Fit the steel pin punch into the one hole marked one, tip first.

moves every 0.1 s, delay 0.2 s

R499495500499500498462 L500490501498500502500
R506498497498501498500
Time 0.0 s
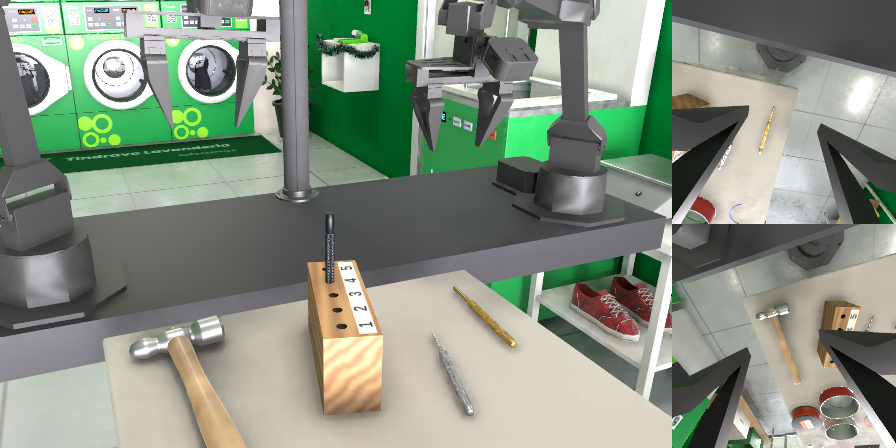C521 R465536417499600501592500539066 L538552454501600501592499539066

R515502491497502497500
R530508483495504496500
R545513474494506495500
R556517469493507494500
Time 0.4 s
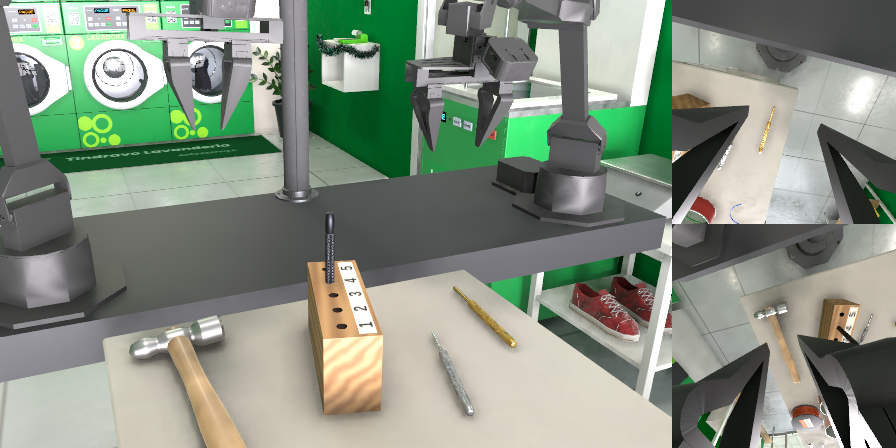C521 R467537416500600500593500538028 L539552454501600501592499539066

R561520466493508494500
R562523466493507495500
R560525467492507495500
R558528470492507496500
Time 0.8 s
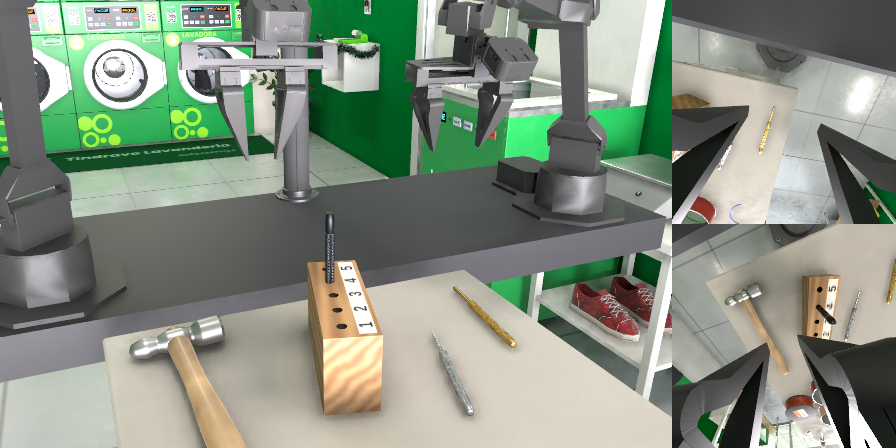C521 R483543407504600493595498530028 L538552454501600501592499538066

R557529474492507497500
R556531475492506498500
R555532475492506498500
R555535474491505498500
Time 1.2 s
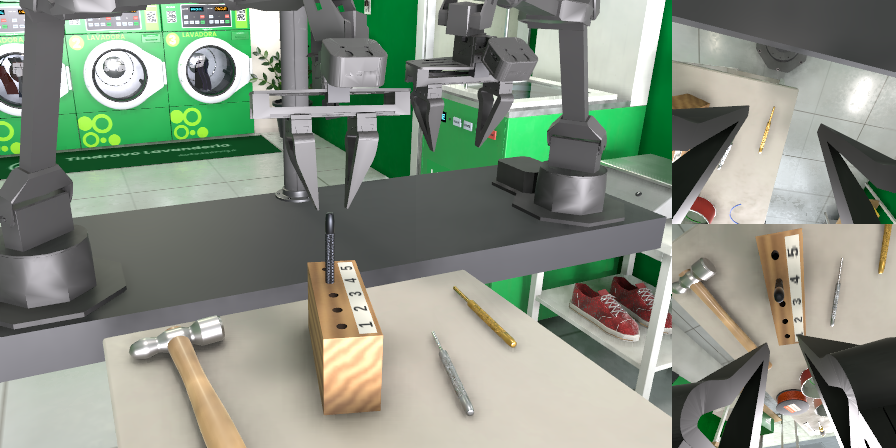C521 R500554398505599486597498522028 L538552454501600501592499538066

R554539474491505498500
R551543475491505498500
R547547475491505498500
R540546477491505498500
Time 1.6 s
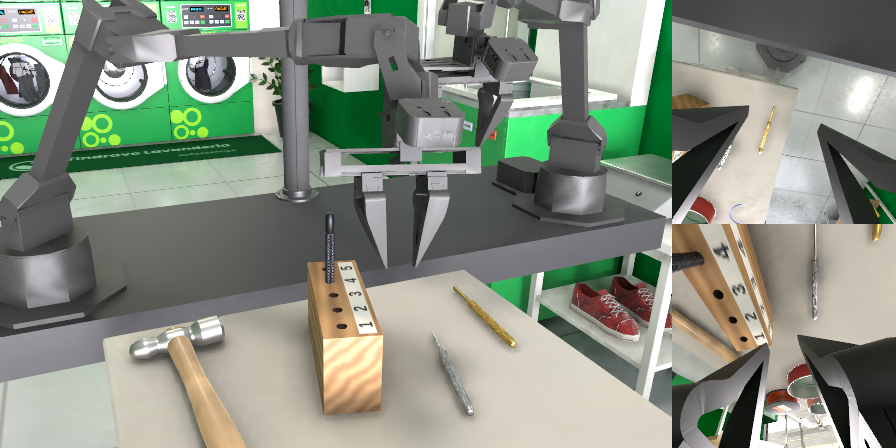C521 R517567390504597478599500516028 L538552454501600501592499538066

R533541481492505498500
R525532486494504498500
R518522489495503497500
R512511492
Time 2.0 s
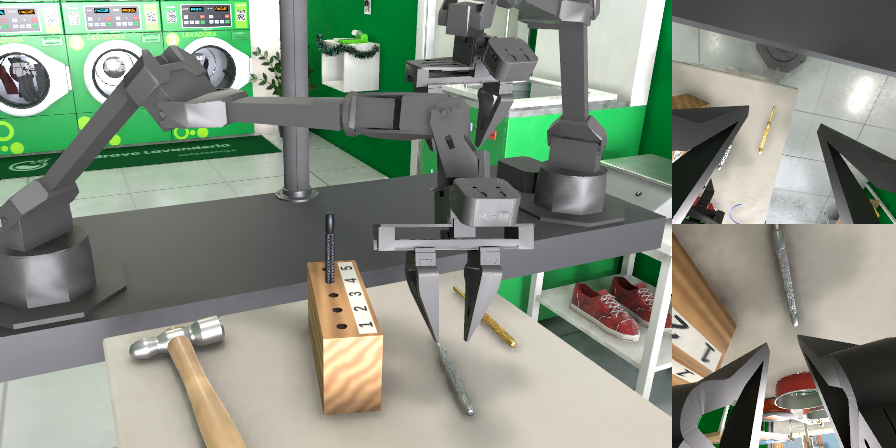C521 R528583383502596470599501510028 L538552454501600501592499538066

hold
hold
hold
R504493497498500498500
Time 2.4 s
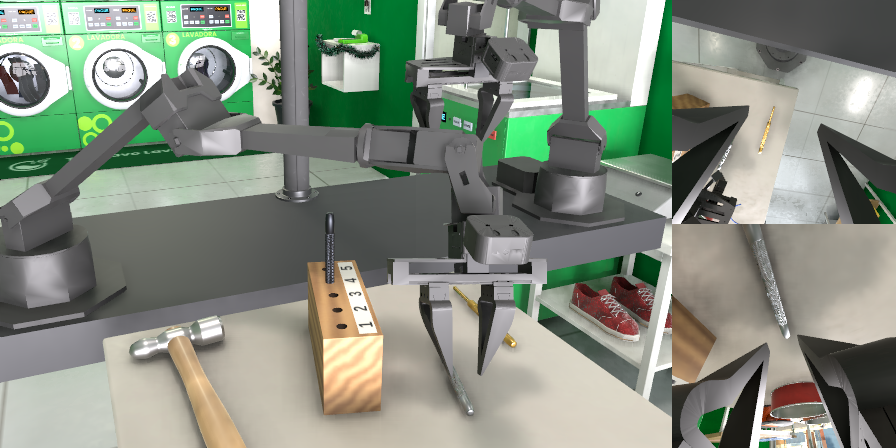C521 R530590382502595468600501509028 L538552454501600501592499538066

R504501497
R504511497498501498500
R503515497
R501517497
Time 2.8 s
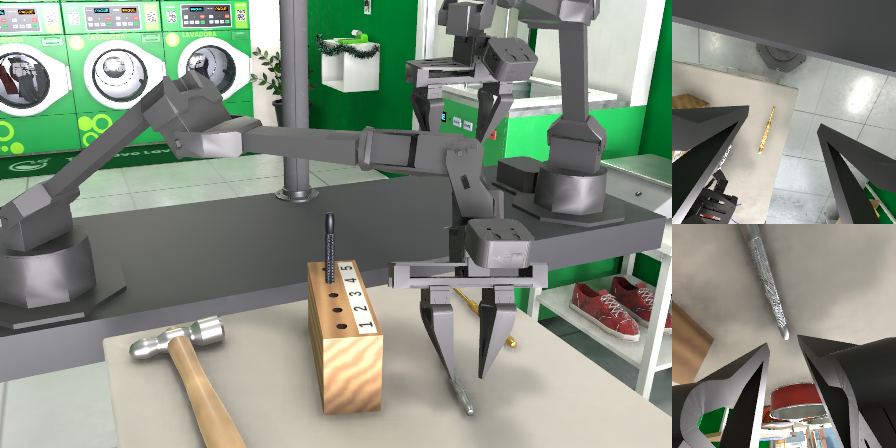C521 R531591381502595468600501509028 L538552454501600501592499538066

R500512497
R500507497
R500502496
R500499496499501500500
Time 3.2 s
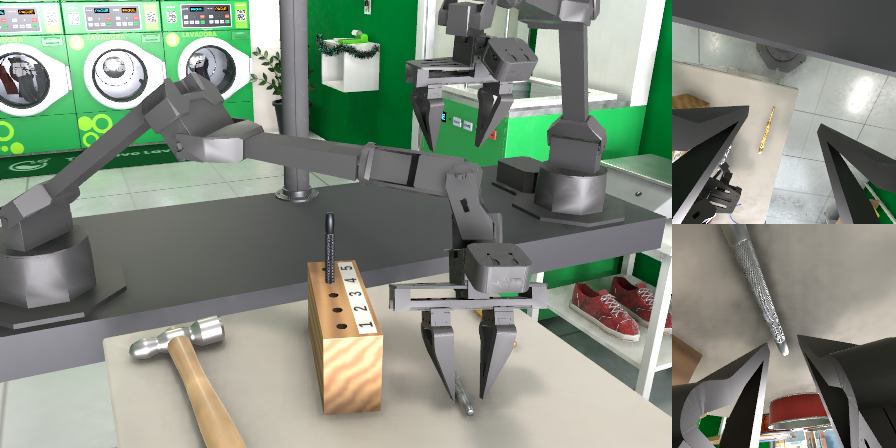C521 R531597381502595467600500508028 L538552454501600501592499538066

hold
hold
R499498497499501499472
hold
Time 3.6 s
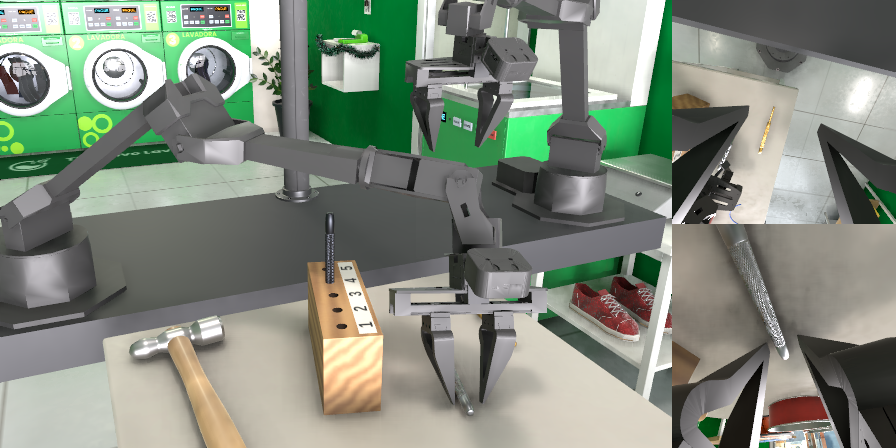C521 R531598381502594467600500508028 L538552454501600501592499538066

hold
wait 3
R504477498497498497500 L501488501497500502500
R509458499495495494500 L501486501
R513443500494490492500 L501486501497500503500
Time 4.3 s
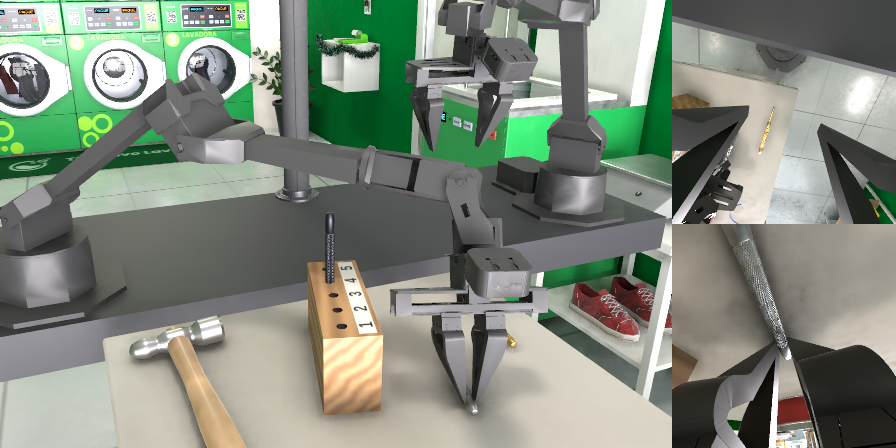C521 R532598381503594467600500508009 L538553454501600501592499538066

R516429499494485488500
R519417497494481484500
R518415494495479482500
R514420490496479481500
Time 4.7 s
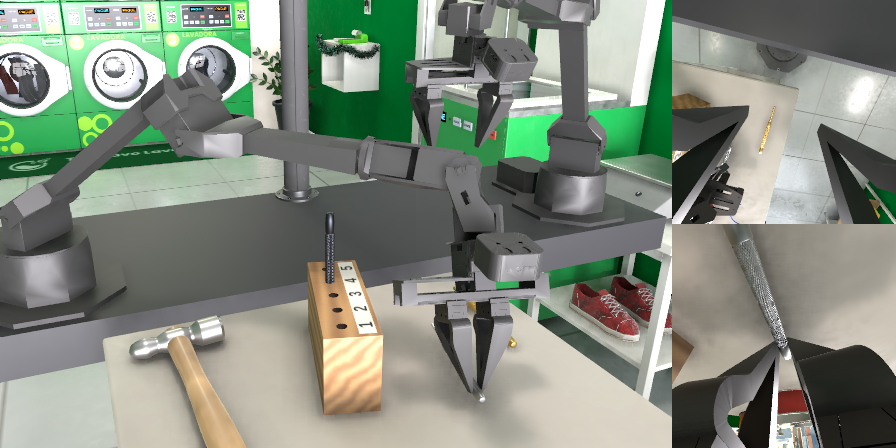C521 R534592381508594466598498519009 L538553454501600501592499538066

R511425488497479480500 L501486501
R508428487497480479500 L501489497496503502500
R505429488497480479500 L501492493495507502500
R501430489497480478500 L502494488494513501500
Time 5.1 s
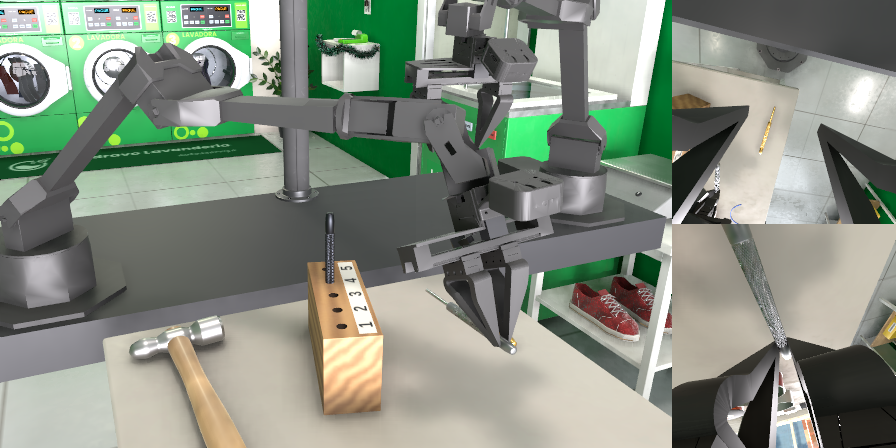C521 R539579379529591470589485542009 L538553454501600501592499538066

R498431489497480477500 L503496484493517501500
R494431489496481476500 L504498481493519501500
R491431490496483476500 L504499478493519501500
R487430491495484475500 L504500478493520501500
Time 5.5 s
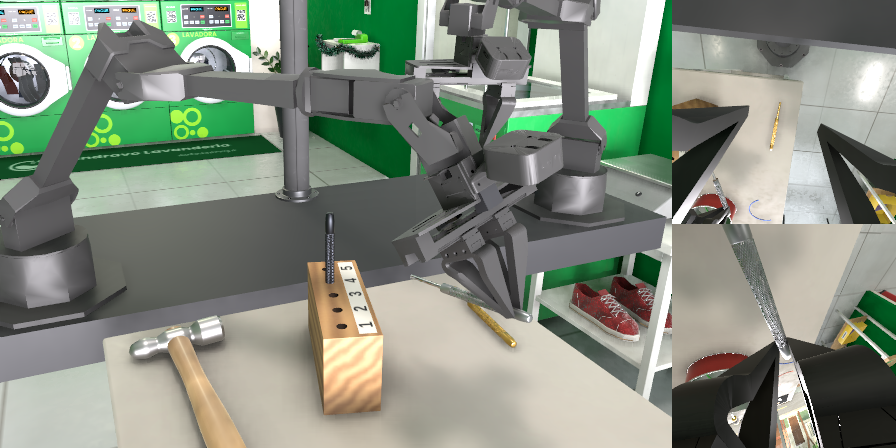C521 R540568376551584480573471562009 L539553451500600496597501524066

R484431493494484475500 L503500478493520501500
R480432494494485474500 L503499478492520501500
R478434495493486474500 L503499478492520501500
R476436496493487473500 L504499479493520501500
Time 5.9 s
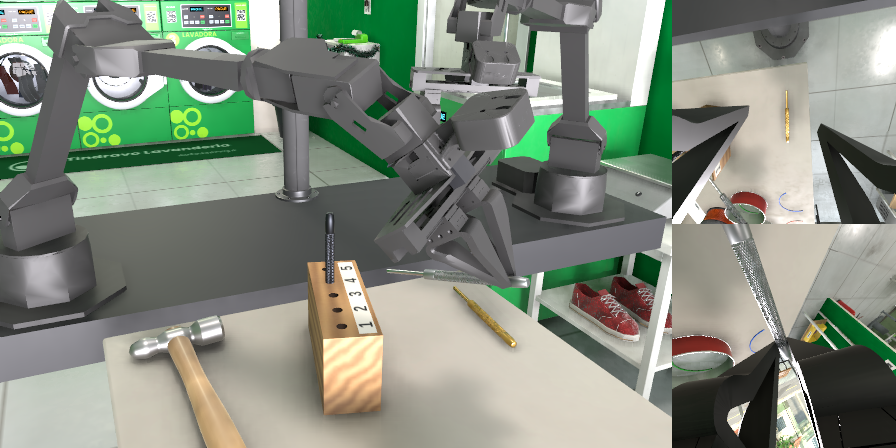C521 R537558374570571491552459575009 L540555445499600491600501501066

R474439498492488473500 L504500479493520501500
R473440500492489472500 L504500479494520501500
R472442503492490472500 L502500480494520501500
R471444504491491472500 L501500479494521501500
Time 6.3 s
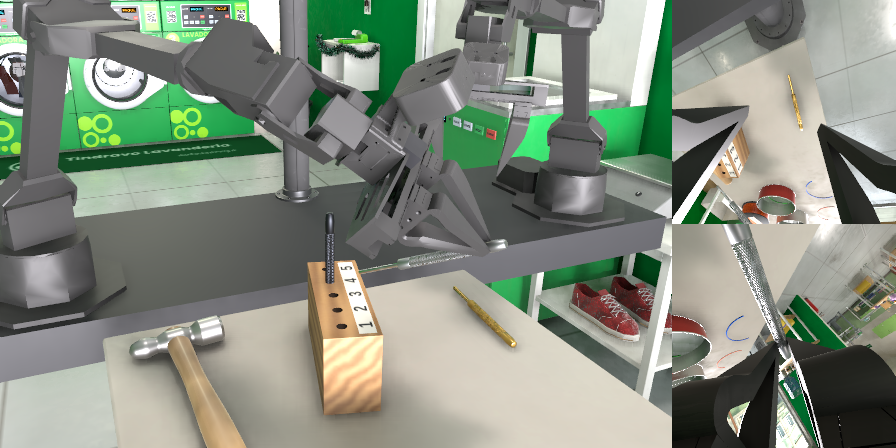C521 R530549372585553501528454584009 L540556439496599485598501478066

R471447505491492472500 L500498478493521502500
R471450506490493471500 L500497478492520502500
R471453507490494471500 L501497479492520502500
R471455509489495471500 L502496480493518502500
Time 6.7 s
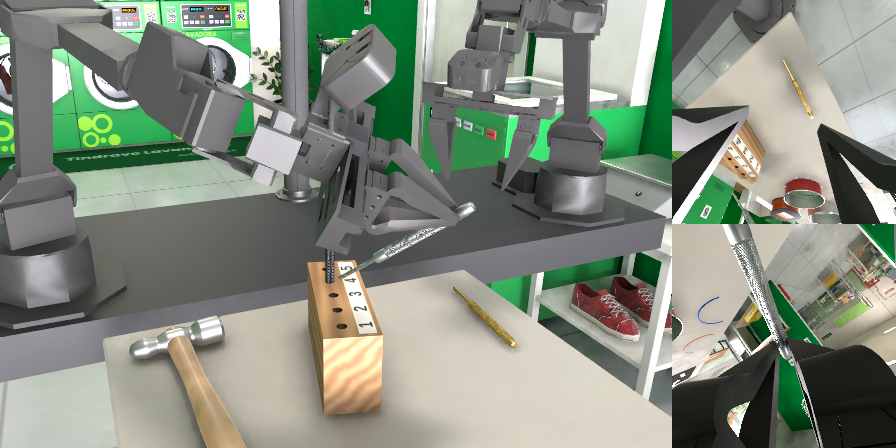C521 R523541372595530507507457590009 L541558433492598482590499455066

R472457509489496472500 L502495483494515502500
R472459510488497472500 L502494486495511502500
R473464509488497472500 L501494489495508502500
R474474507489498473500 L500493492496505502500
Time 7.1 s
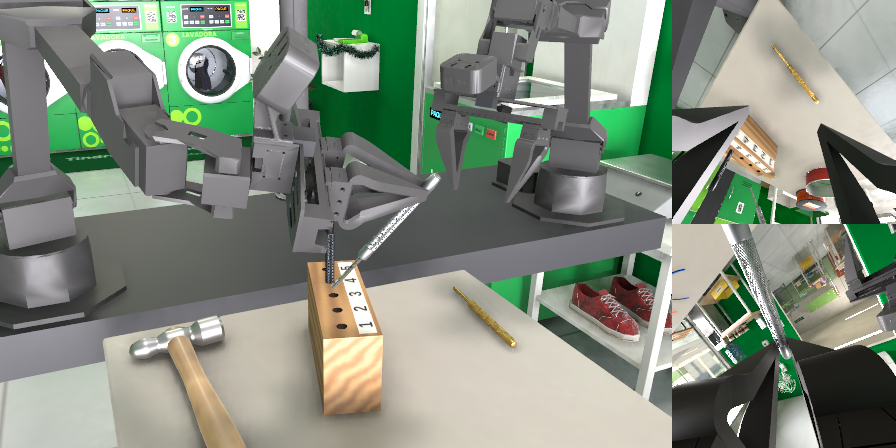C521 R516535373599505512491466594009 L541560428488597479579497439066

R474485504491498474500
R473493503492498474500
R473499503492498475500
R475499504493498477500
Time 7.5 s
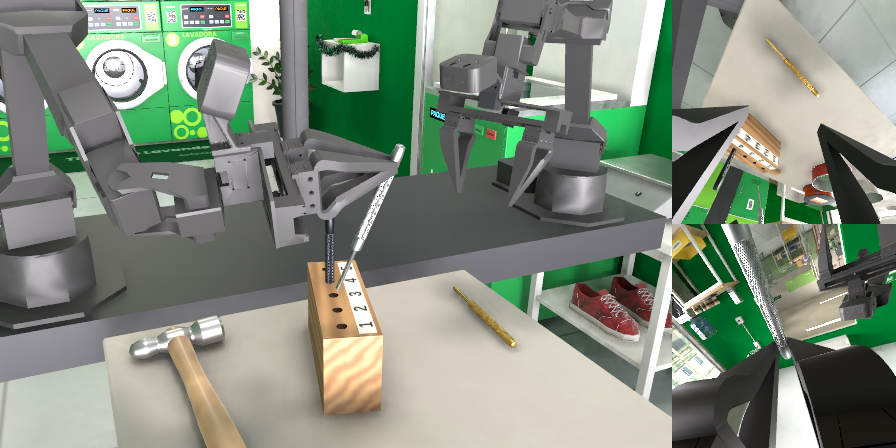C521 R509531376597480516480482596009 L542560426486597478575496434066

R477498505493498480500
R481498504495498484500
R484497502496498488500
R488497501498498492500
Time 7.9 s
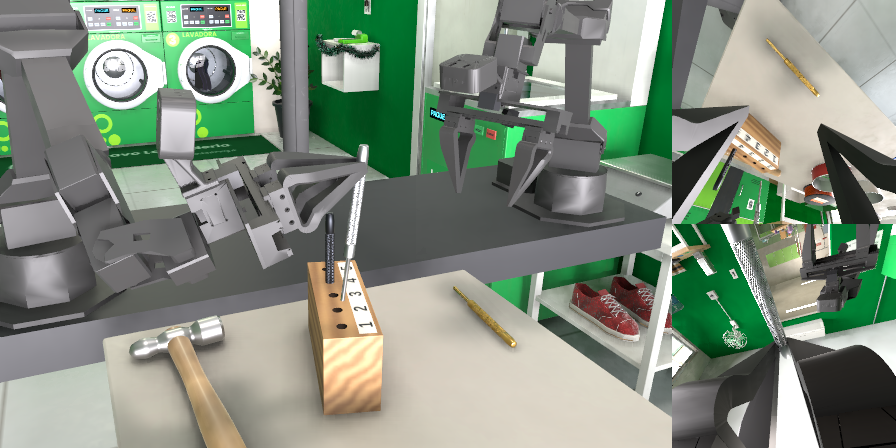C521 R502532377589460521475496597009 L542560426486597478575496434066

R491496500498499494500
hold
hold
hold
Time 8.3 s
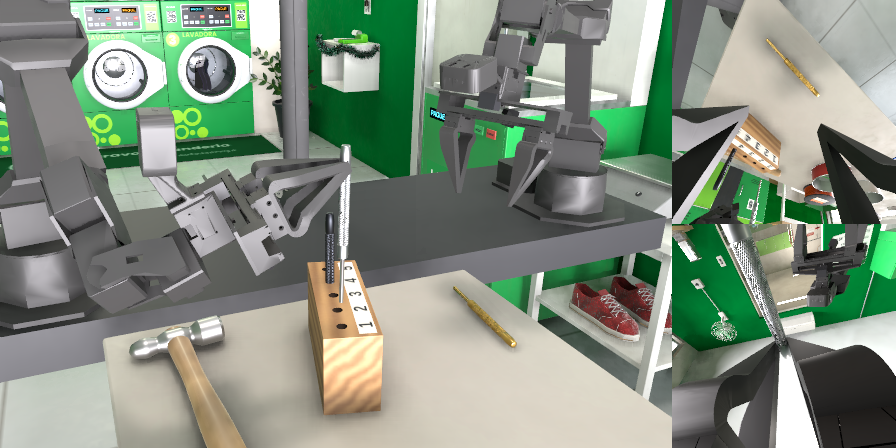C521 R499532378585454524473500596009 L542560426486597478575496434066

hold
R498501501500500498500
R499507503501499497500
R499510504
R499510504500499498500
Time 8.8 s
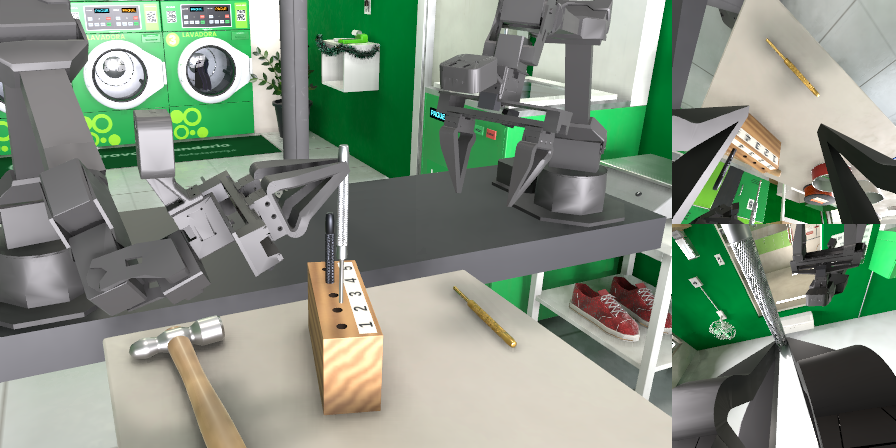C521 R498532378585453525473501596009 L542560426486597478575496434066

R499507503
R499504502
hold
hold
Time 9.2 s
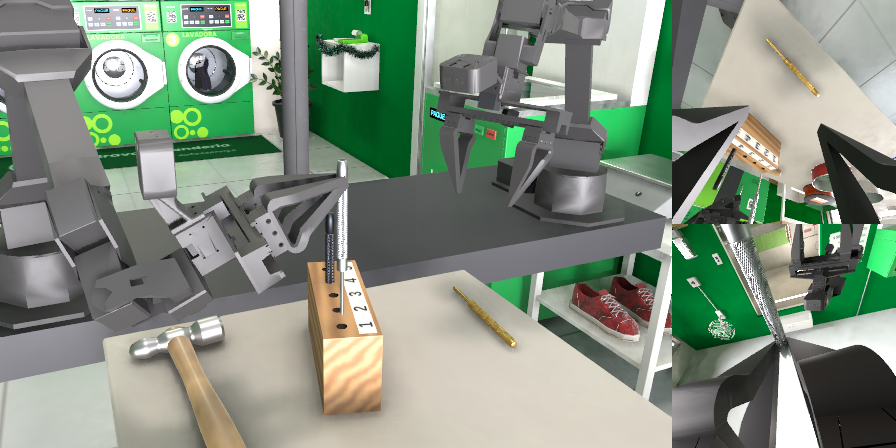C521 R498536378584452525472500596009 L542560426486597478575496434066

R499498502
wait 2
R499500502
R499503503499499499500
R500507503
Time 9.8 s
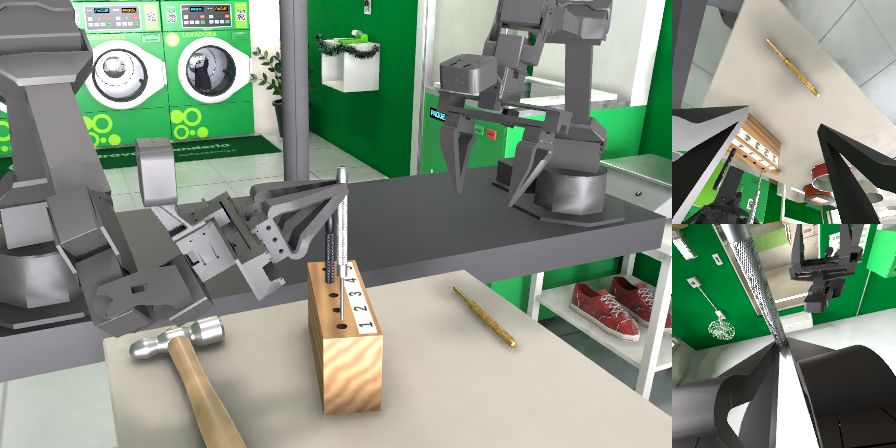C521 R498537378584452525472500596009 L542560426486597478575496434066

R500512502
R500518500
R500523499
R499523500
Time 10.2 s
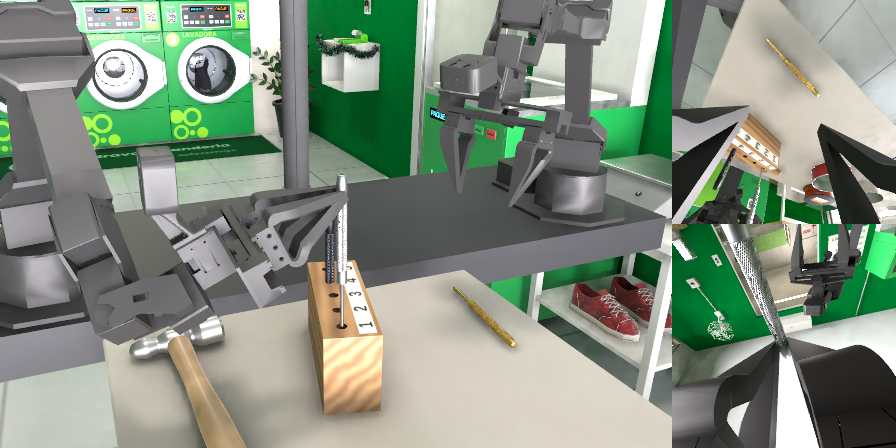C521 R498540379584452525472501596009 L542560426486597478575496434066

R499520500
R498513499499500499500
R497507498
R499503497499501499500
